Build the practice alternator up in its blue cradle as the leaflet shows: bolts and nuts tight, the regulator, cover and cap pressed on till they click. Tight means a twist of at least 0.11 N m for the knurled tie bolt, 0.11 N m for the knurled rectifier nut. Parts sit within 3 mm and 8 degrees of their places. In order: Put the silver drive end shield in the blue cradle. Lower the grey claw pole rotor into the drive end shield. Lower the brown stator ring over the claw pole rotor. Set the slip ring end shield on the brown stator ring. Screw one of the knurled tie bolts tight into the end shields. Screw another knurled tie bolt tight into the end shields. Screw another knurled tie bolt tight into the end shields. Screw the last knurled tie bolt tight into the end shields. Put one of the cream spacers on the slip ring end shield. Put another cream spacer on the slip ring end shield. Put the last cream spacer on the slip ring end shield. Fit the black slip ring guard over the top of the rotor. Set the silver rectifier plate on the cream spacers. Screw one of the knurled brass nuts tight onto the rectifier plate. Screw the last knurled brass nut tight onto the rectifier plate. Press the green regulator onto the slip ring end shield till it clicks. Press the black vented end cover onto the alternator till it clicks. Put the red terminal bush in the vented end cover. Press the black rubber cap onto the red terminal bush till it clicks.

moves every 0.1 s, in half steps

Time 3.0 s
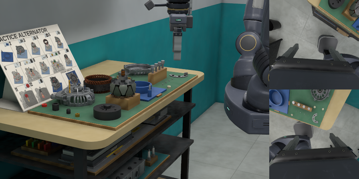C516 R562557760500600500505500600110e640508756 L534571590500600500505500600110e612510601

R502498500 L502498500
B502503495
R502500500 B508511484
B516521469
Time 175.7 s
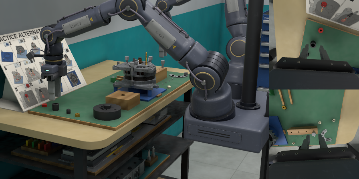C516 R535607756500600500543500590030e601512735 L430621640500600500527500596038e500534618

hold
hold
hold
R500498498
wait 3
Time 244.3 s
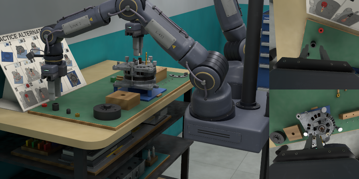C516 R505592687500600500558500581013e579510704 L430622640500600500527500596038e500534618

R504522502
hold
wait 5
R504500502
hold
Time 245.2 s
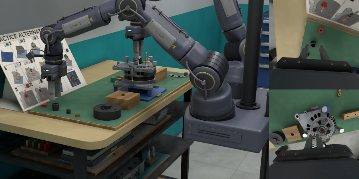C516 R505594688500600500558500581013e578510704 L430622640500600500527500596038e500534618

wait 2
R502500502
R502504502
R502508502
R502506500
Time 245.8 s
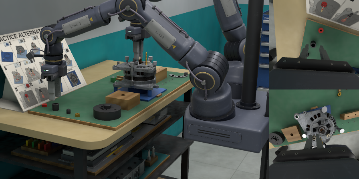C516 R505595688500600500558500581013e578510704 L430622640500600500527500596038e500534618

R502504500
R502502500
R502504502
R502504502
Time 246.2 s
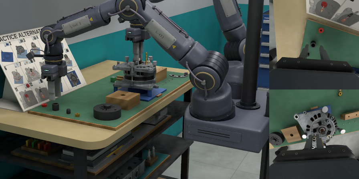C516 R505596688500600500558500581013e577511704 L430622640500600500527500596038e500534618

R502504502
R502506500
R504510500
R504510500
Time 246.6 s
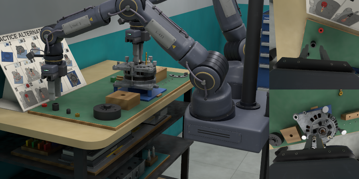C516 R505598688500600500558500581013e577511704 L430622640500600500527500596038e500534618

R502510502
R502510502
R502510500
R502510500
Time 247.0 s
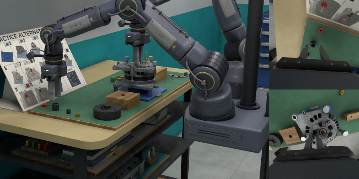C516 R505600688500600500558500581013e576511703 L430622640500600500527500596038e500534618

R502508500
R502498500
hold
hold
R504500502
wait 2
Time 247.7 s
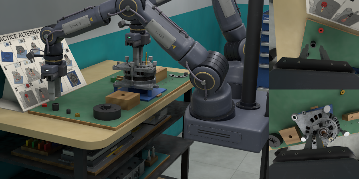C516 R505601688500600500558500581013e576511703 L430622640500600500527500596038e500534618

R504500502500500500515
R504500502500500500508
hold
hold
hold
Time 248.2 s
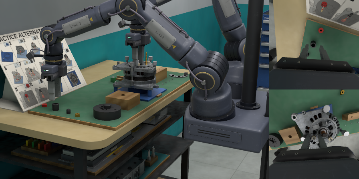C516 R505601688500600500558500581028e576511703 L430622640500600500527500596038e500534618

hold
hold
R502484500
R502460500
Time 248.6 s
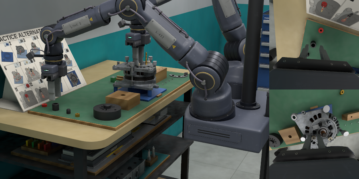C516 R505600688500600500558500581021e576511703 L430622640500600500527500596038e500534618

R505438507
R508426519500500500508
R517446544
R527482575
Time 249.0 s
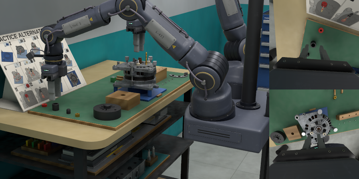C516 R507587692500600500558500581021e582509707 L430622640500600500527500596038e500534618

R535512594
R538520600
R538522598
R538526600
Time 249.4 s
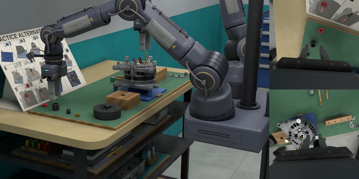C516 R514591713500600500558500581029e589508715 L430621640500600500527500596038e500534618

R536530600
R533532595
R535536593
R535538593
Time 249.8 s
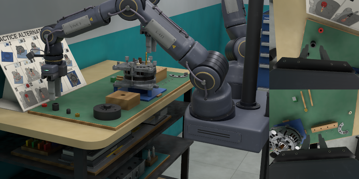C516 R521598734500600500558500581029e592509722 L430621640500600500527500596038e500534618

R535538594
R533538595
R533538593
R533538593
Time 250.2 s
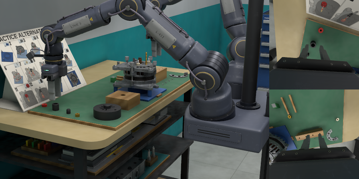C516 R528607755500600500558500581029e592511728 L430621640500600500527500596038e500534618

R535540594
R535540593
R533540591
R530540581
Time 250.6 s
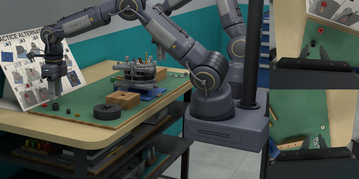C516 R535616775500600500558500581029e588515736 L430621640500600500527500596038e500534618

R521538558
R514536531
R505526511
R502510502
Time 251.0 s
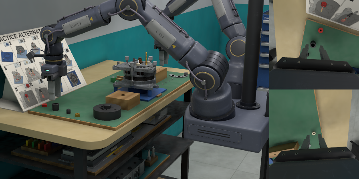C516 R538623784500600500558500581029e585519741 L430621640500600500527500596038e500534618

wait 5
R502498498
hold
hold
R502502498
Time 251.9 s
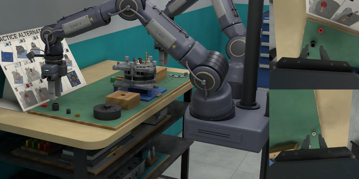C516 R538623783500600500558500581029e585519740 L430621640500600500527500596038e500534618

R502516498
R502530498
R502532498
R500524498
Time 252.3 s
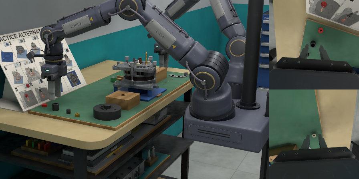C516 R538629783500600500558500581029e583520742 L430621640500600500527500596038e500534618

R500518498
R502514500
R502508500
hold
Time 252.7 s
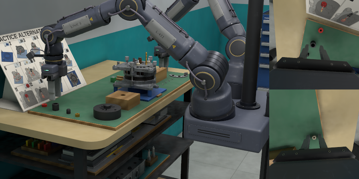C516 R537632783500600500558500581029e581522743 L430621640500600500527500596038e500534618

hold
R502498498500500500471
hold
hold
hold
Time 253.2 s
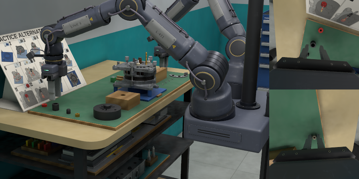C516 R537632783500600500558500581014e581522743 L430621640500600500527500596038e500534618

hold
hold
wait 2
R501476494
R498452484500498502500
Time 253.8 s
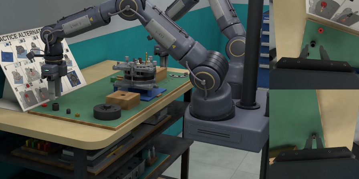C516 R537629782500600500558500581013e582521742 L430621640500600500527500596038e500534618

R491438457500496502500
R484436429500494500500
R477440412500492498500
R477446408500492498500e519474455
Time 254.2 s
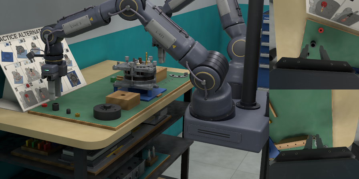C516 R533616767500600501554500584013e589514734 L430621640500600500527500596038e500534618

R477452408500492500500
R477452406500492500500
R477454406498492500500
R477454404498492500500
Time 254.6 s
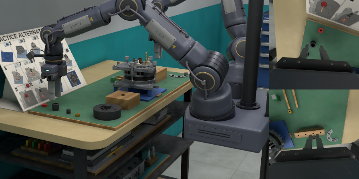C516 R528606747500600500549500587013e593510726 L430621640500600500527500596038e500534618

R477456404500492500500
R477456404500492500500
R477456406498492500500
R477454404498492500500
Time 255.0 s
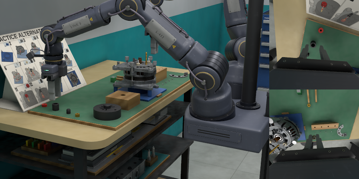C516 R523596726500600500544500590013e595508721 L430621640500600500527500596038e500534618

R477456404500492500500
R477458408500492500500
R477458404498492500500
R477460404498492500500
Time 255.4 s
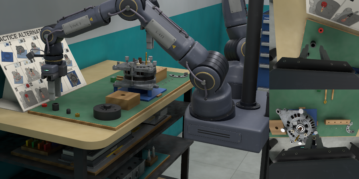C516 R517587706500600500538500592013e593507716 L430621640500600500527500596038e500534619

R479470410500492500500
R480480418500492500500
R487500441
R494516468
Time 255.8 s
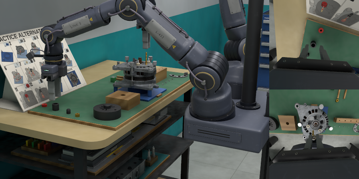C516 R513585691500600501534499594013e588507710 L430622640500600500527500596038e500534619

R501514490498498500500
hold
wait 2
R502500500
hold
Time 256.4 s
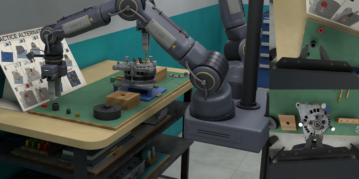C516 R513587690500600500534500594013e587508710 L430622640500600500527500596038e500534618

R504502502
R504506502
R504508502
R504506502
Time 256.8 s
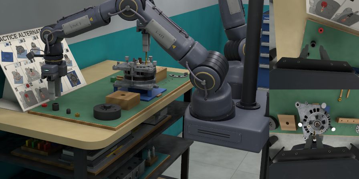C516 R514588690500600500534500594013e586508710 L430622640500600500527500596038e500534618

R504504502
R502502500
R502502500
R502504500
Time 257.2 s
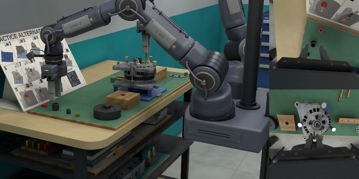C516 R514589690500600500534500594013e586508710 L430622640500600500527500596038e500534618

R504506500
R504508502
R502508502
R502510500
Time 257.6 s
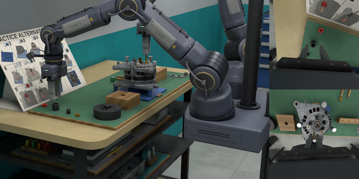C516 R514591690500600500534500594013e586508710 L430622640500600500527500596038e500534618

R502510500
R502510500
R502510502
R502510500
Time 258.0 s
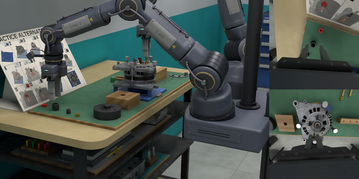C516 R514593690500600500534500594013e585508709 L430622640500600500527500596038e500534618

R504510500
R504510500
R502510502
R502510502
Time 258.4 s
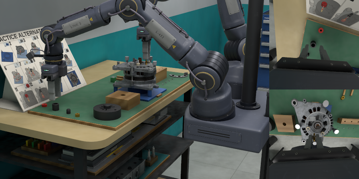C516 R514595690500600500534500594013e584508709 L430622640500600500527500596038e500534618

R502512500
R502510500
R504510500
R504510502
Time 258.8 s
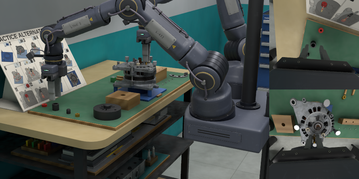C516 R514598690500600500534500594013e583509709 L430622640500600500527500596038e500534618

R502510502
R502510500
R502510500
R502510500
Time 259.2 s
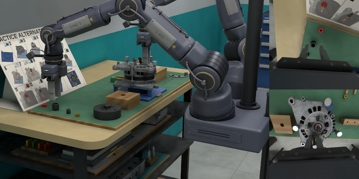C516 R514601690500600500534500594013e582509709 L430622640500600500527500596038e500534618

R502508502
hold
R502498500
hold
hold
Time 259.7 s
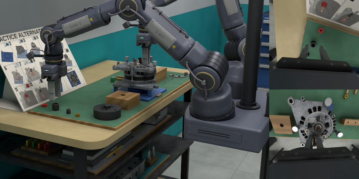C516 R513601690500600500534500594013e582509709 L430622640500600500527500596038e500534618

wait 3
R504500502500500502514 L502496500500504500500
R504500502500500502508 L502492500500520500500
R504494502 L502488500500538500500
R502474500 L502488500500554500500
